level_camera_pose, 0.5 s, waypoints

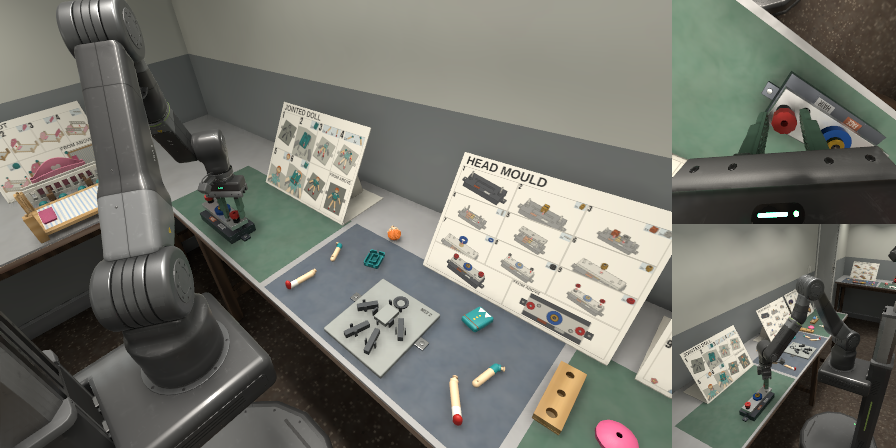R -372 603 887, 0 100 0, -99 0 15, 38. Base. Camera 687, -7 60 79, 99 11 0
R407651472500600500401500515038 B500500500

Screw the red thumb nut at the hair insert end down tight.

R407651472500600500411500545000
